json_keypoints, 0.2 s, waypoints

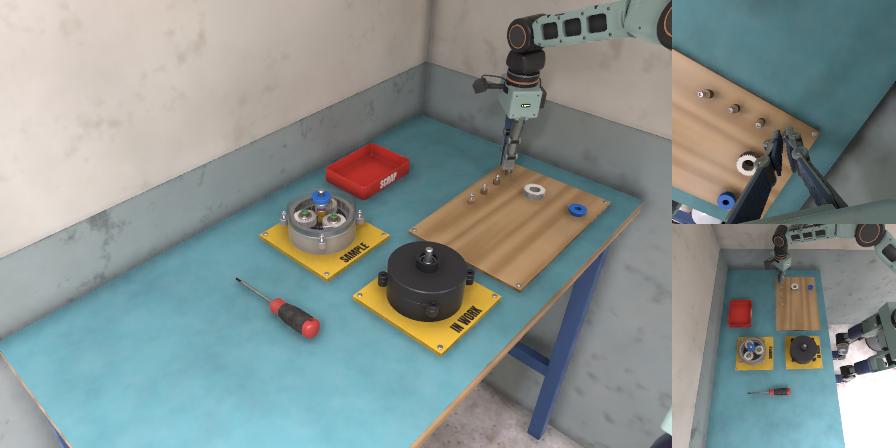R 601 -346 910, 0 -1 -100, 71 -70 0, 7. Base. Camera 83 720 1583, 56 -57 -60, -72 -70 -1
{"arm": {"points": [601.4, -345.7, 1029.8, 591.5, -336.9, 909.8, 610.9, -356.0, 909.9]}, "base": [0.0, 0.0, 0.000]}

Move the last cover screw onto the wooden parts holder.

{"arm": {"points": [601.4, -345.6, 1026.7, 594.1, -339.4, 906.7, 608.3, -353.5, 906.8]}}
